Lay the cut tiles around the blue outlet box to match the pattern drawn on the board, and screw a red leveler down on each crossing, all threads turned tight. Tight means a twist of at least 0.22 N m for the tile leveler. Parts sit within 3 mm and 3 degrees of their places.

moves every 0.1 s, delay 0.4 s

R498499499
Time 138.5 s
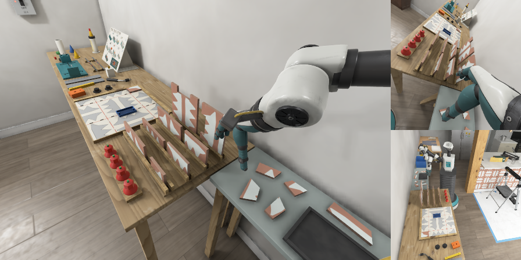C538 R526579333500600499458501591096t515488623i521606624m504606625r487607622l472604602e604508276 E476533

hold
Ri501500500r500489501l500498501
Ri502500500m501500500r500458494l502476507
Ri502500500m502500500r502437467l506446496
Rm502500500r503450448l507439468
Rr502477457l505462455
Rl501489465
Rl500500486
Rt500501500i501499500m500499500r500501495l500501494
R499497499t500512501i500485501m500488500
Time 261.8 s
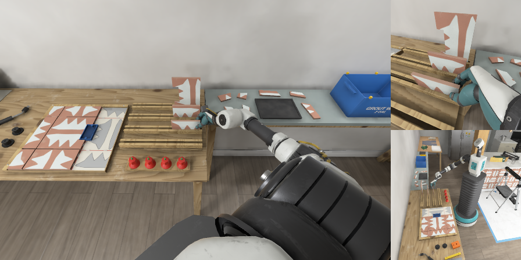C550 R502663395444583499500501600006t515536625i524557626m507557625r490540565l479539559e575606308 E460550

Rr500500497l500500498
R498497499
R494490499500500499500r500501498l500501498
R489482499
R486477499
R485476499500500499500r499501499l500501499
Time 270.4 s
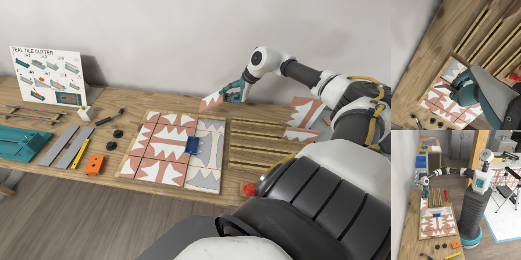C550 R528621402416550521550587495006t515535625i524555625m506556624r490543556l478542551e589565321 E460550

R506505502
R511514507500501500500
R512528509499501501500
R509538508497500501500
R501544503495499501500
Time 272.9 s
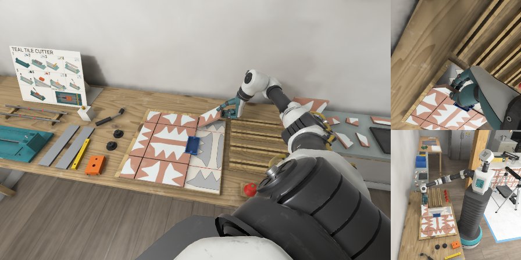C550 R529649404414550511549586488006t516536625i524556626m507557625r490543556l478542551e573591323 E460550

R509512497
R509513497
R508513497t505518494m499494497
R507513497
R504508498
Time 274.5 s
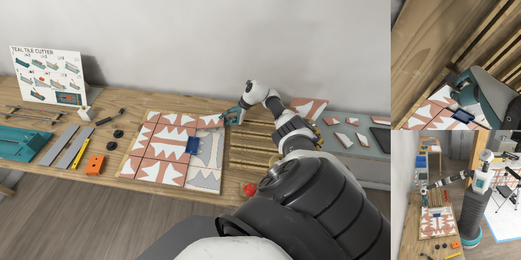C550 R532661404414550510549587489005t516538624i524557626m506558626r490543556l478542551e567595324 E460550

R498504499499499486500t500497500i500503500m500503500
R498505499499500484500t500495500i500504499m500504499
R498505499499500483500t500492500i500507499m500506499r500498504l500498504
R498506499499500483500t500494500m500505499r500499503l500499503
R498505499499500483500i499503499r500498507l501498505
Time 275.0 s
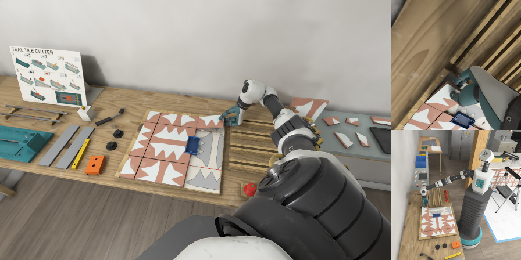C550 R532662403419558509557582488008t515537624i524560627m506560626r490543556l478542551e567595324 E460550

R499505499500501484500t500497500i499503499m500502500r500499504
R500502499499500485500i499501499m500501500r500500504l500500502
R501499498499500486500t500496500i500503499r500500502l500500502
R501497498498500488500i500502500r500500502
R501497498498500489500t500496500i500503500m500502500r500500502
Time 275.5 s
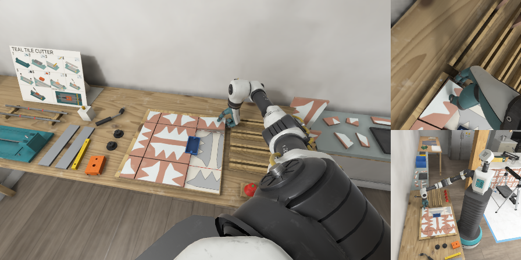C550 R533667403438578508577562487023t515529624i524568625m506567625r490541561l478540555e562596326 E460550

R501497498498500491500m500502500r500500502l500500502
R501497498499500492500t500496500m500504500r500499501
R502497498499500492500i501500501m500503500r500499501l501500501
R502497498499500493500m500502500l501500501
hold
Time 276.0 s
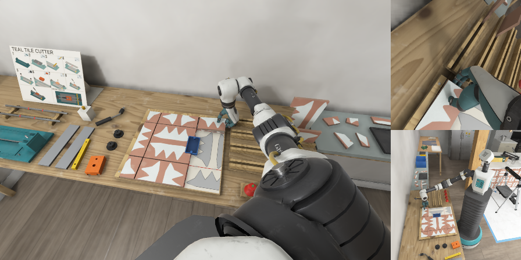C550 R534668403456590506589544486032t515524624i523572625m506570625r490541565l478539558e555597328 E460550

Rm500499500
R499498499501500502500
R497498499501500503500
R497498499501500503500
R496498499
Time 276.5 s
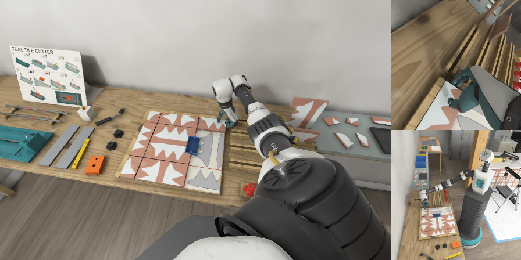C550 R535668403466594505593535485037t515521624i524572626m507573626r490540566l479539560e552598329 E460550

hold
R498497499i499500500
R504491498500500501500
R510482497500500503500
R512470496501500505500
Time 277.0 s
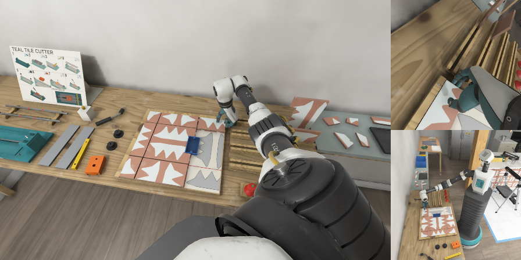C550 R534668403462593506591538486037t515521624i524573626m507573626r490540566l479539560e552598328 E460550

R509460497502500507500
R504448500501500507500
R501438502
R499436501500500502500
R499441499
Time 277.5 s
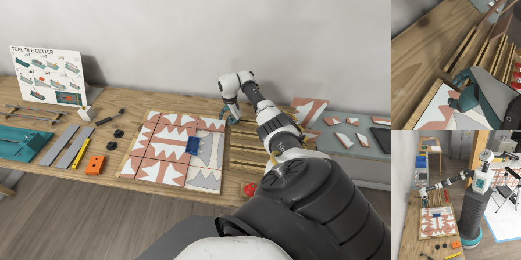C550 R537660403458591506590542486036t515521624i523573626m507572626r490540566l479539560e558596327 E460550

R500453497
R501465496
R500481497
R500492498
hold
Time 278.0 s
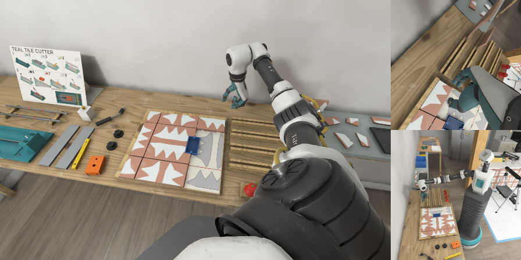C550 R537632404453588507587547486036t515521624i523573626m507572626r490540566l479539560e567586329 E460550

hold
hold
hold
hold
R499499499
hold
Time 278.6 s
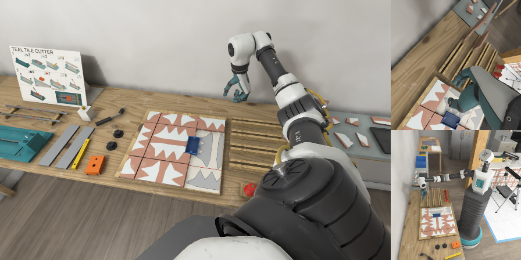C550 R538625403453588507587547486036t515521624i523573626m507572626r490540566l479539560e569582330 E460550

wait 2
B499499500
B497498500
B494496500
R501498498 B491493500
B488491500
B485489500
B482487500
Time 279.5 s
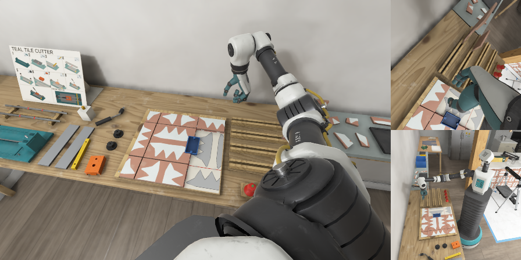C550 R538625403453588507587547486036t515521624i523573626m507572626r490540566l479539560e569583330 E460550

B479484501
B477482501
B474481500
B471479500
B469477500
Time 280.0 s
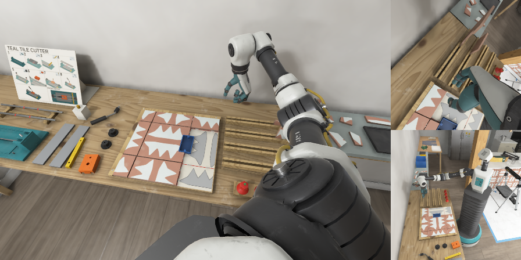C550 R538625403453588507587547486036t515521624i523573626m507572626r490540566l479539560e569583330 E460550

B468476501
B466475501
B465474501
B463473500
B463472500
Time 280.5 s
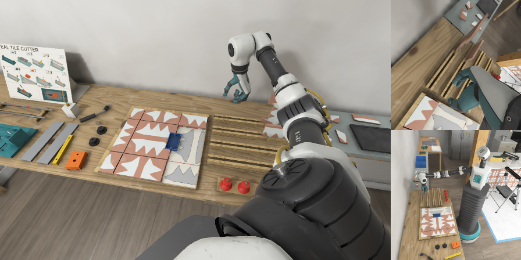C550 R538625403453588507587547486036t515521624i523573626m507572626r490540566l479539560e569583330 E460550

B462471500
B461471501
B461471501
B462472501
B462472500
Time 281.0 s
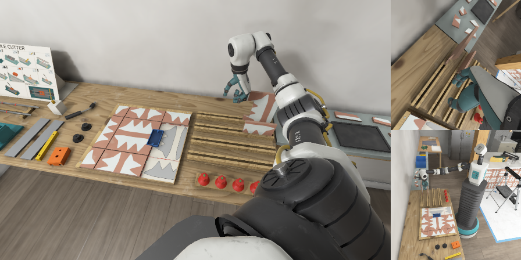C550 R538625403453588507587547486036t515521624i523573626m507572626r490540566l479539560e569583330 E460550

B463473500
B464473500
B465473501
B467475501
B467476500
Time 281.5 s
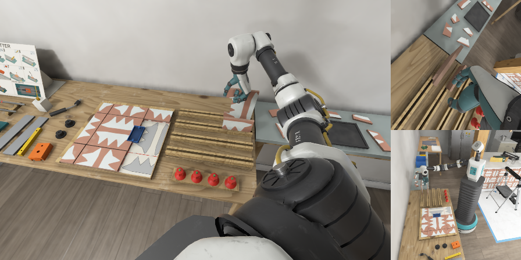C550 R538625403453588507587547486036t515521624i523573626m507572626r490540566l479539560e568583330 E460550

B469478500
B472479500
B474481501
B477483501
B479484500
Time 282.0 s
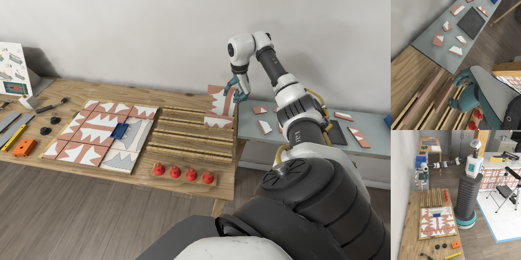C550 R537625403453588507587547486036t515521624i523573626m507572626r490540566l479539560e568583330 E460550

B482486500
B485489500
B488491500
B491493500
B494496500
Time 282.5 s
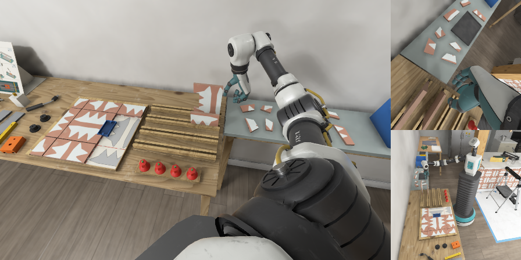C550 R537625403453588507587547486036t515521624i523573626m507572626r490540566l479539560e568583330 E460550

hold
hold
hold
hold
hold
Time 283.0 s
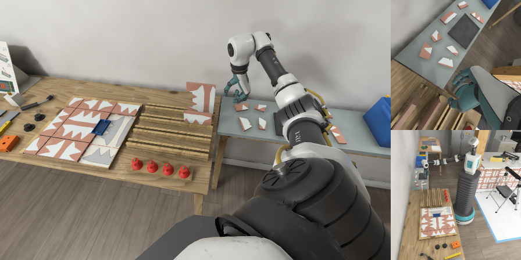C550 R537625403453588507587547486036t515521624i523573626m507572626r490540566l479539560e568583330 E460550

hold
hold
hold
hold
R497502501502493502500t500504501i501494500m500494500
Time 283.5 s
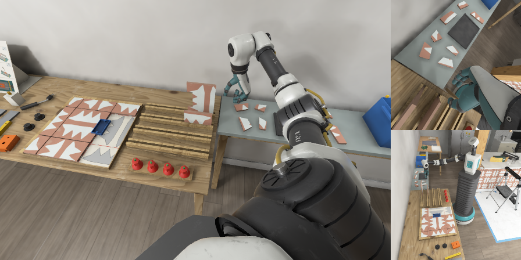C550 R538625403453588507587547486036t515521624i523573626m507572626r490540566l479539560e569583330 E460550

R494506504505485505500
R491510507508475508500t500505500i500494500m500494500
R489512509511469509500m500498499
R488512511515464510500t500508498i499495499m500496499r500500499l500500499
R488509512518462509500t500503499i500498499m500498499
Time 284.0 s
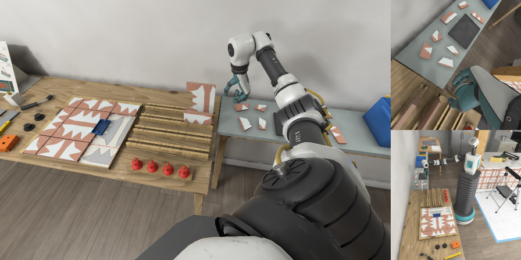C550 R537626403452588506587548489035t515522624i523571626m507571626r490540566l479539560e569583330 E460550

R490505512522462507500t500506499i500497499m500497499r500500498l500500498
R493502513525463505500t500498501i500502501m500502501r500500501l500500501
R498499515529465502500i500502501r500500501l500500501
R502496517531469499500
R506497518533474495500
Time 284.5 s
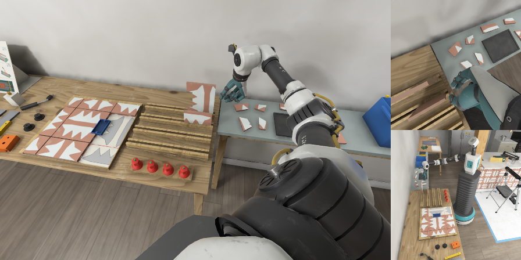C550 R531631408439579493570557544018t515530623i523563625m506564625r490540566l479539559e575583326 E460550

R507502518532479493500
R499515515523487493500
R490527509512494496500
R483529505505498499500
R486523502
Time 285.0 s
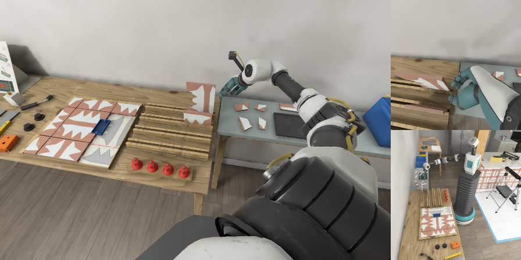C550 R531632416441581497528523593022t515529624i523565626m506565626r490540566l478539560e583581321 E460550

R491512500
hold
hold
hold
hold
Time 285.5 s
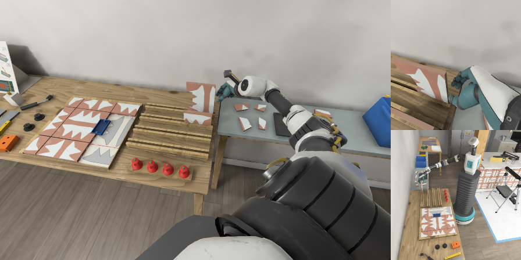C550 R528643422446584509516500599022t515529624i523565626m506566626r490540566l478539560e577592319 E460550

R494501500
R489504501
R486506501
R487506501
R488506500
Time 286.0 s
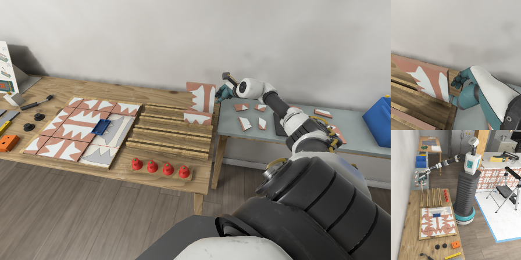C550 R527645422446584509516500599022t515529624i523565626m506566626r490540566l478539560e575593319 E460550

R488504500t500506500i500494500m500494500
R492502500
R496500500i500493500m500494500
Rt500505500i500493500m500494500
Rt500499500i500494500m500494500
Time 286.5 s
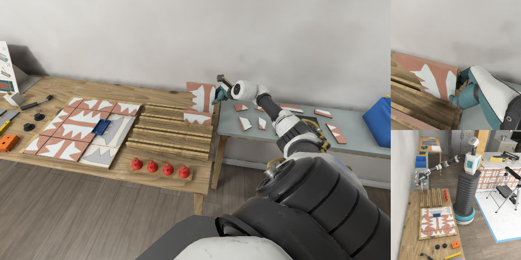C550 R522648423446584509516500599022t515529624i523565626m506566626r490540566l478539560e570597320 E460550

R499498498i500498499m500494500
Rt500507498i499496498m500498498
Rt502519494i499493497m499495496r500500498l500500498
Rt503527490i498489496m499492495r500500497l501500497
Rt503527489i497487495m499489494
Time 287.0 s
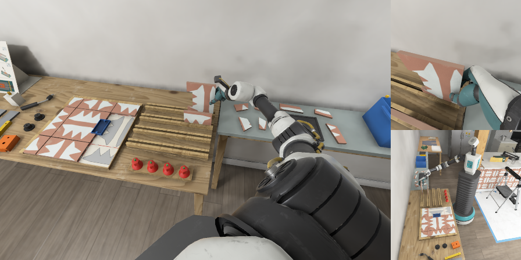C550 R520649423446584509516500599008t515534625i524556626m507557626r490540566l478539560e568598321 E460550

Ri497486494r500500497l501501497
Rm499488494r500500497
Rl500500498
Rr500500497l500500498
hold
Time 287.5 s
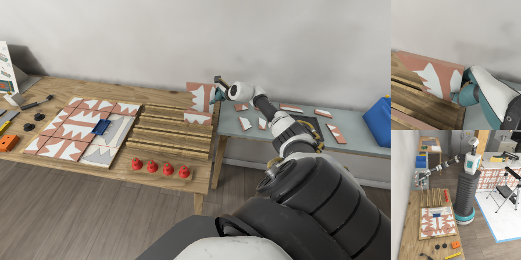C550 R520649423446584509516500599005t515536624i524555626m507556625r490540563l479539557e568598321 E460550

Ri495487495m499489495r500501497l500501498
hold
hold
R499497498i497486494m498489494r499501499l500501498
hold
hold
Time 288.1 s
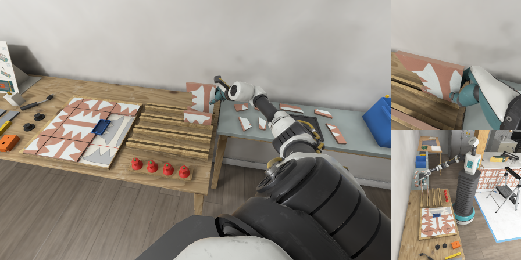C550 R520649423446584509517500599005t515536624i525555626m507555625r490540559l479540553e568598321 E460550

Rr500501499
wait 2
R492491500500500499500
R484485501
R478480502
R478481502
R477481502
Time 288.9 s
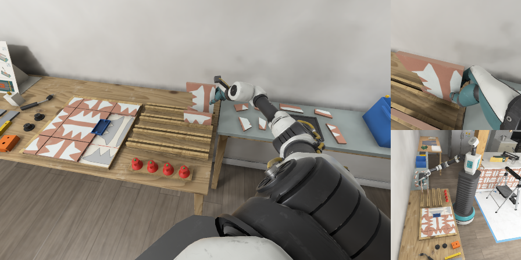C550 R519649423446584509517500599004t515536624i524555626m507555625r490542556l478542551e569598320 E460550

R477482503500500499500
R476483503
R475485503
R475487502
R475489502500500500500
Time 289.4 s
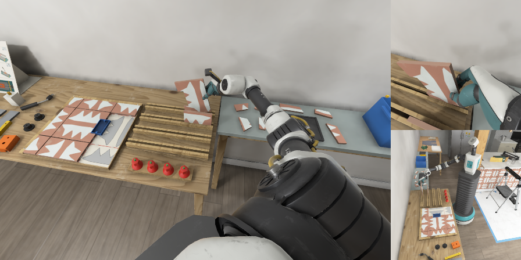C550 R510642425447584509517500599004t515535624i524555626m507555624r490542556l478542551e565597323 E460550

R474491503
R474494503
R474497503500500500500t504526489m499491496r500501499
R473499502500500499500
R473501503
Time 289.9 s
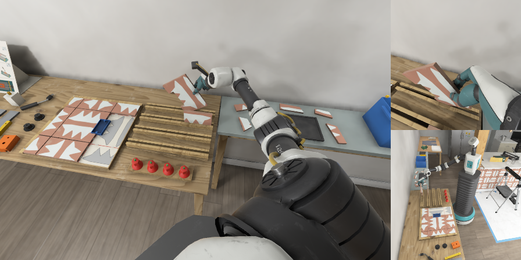C550 R497636427448585509517500599004t515535624i524554626m507555624r490542556l478542551e556598327 E460550

R474503503
R475505503
R476508502499500499500
R477510502
R477512502
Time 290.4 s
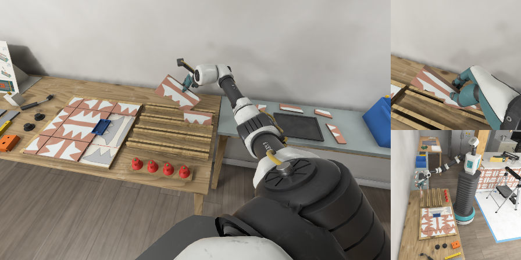C550 R484635429449586509517500599004t515536624i524555626m507555624r490543556l478542550e544598330 E460550

R478512502500500499500
R479510502
R484499501
R488485501
R493475500
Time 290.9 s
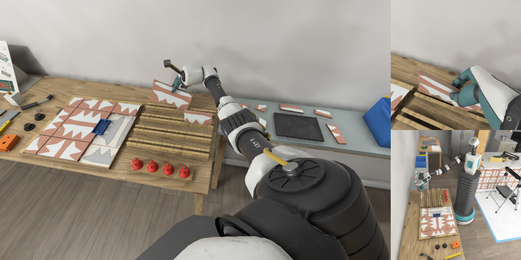C550 R472639431450586508516501599004t516536624i524555626m507555624r490543556l478542550e532596332 E460550

R500468499500501502500
R510468497497504504500
R520469497495507506500
R533472497491512510500
R544474496487516514500
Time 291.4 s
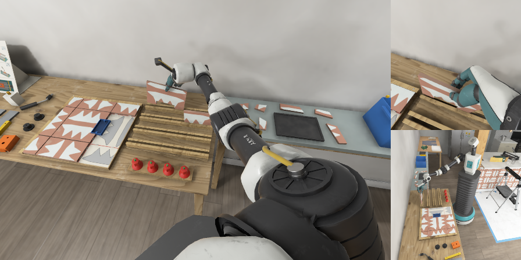C550 R465636432451587507516501599005t516536624i524555626m507555625r490543556l478542550e525593333 E460550

R551473493484519516500
R553470490484520517500
R553468486483521517500
R551468483482521516500
R549467480480521516500
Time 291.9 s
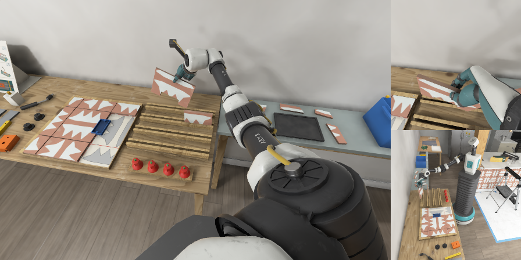C550 R479623431439579506533519592005t515536624i524555626m507556625r490543556l478542550e535592334 E460550

R548469476479522515500
R546472470477523514500
R543476464475523513500
R537481459473523510500
R531487455472523507500t505527489
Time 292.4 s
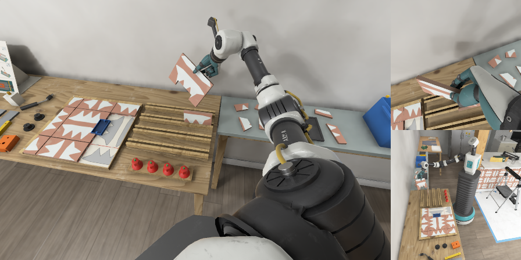C550 R503608425422562509553556564005t515536624i524554626m507556625r490543556l478542550e557586333 E460550

R523494454473521504500
R517498457476518502500
R511500464480513500500
R507500472485509499500
R504500484491505499500
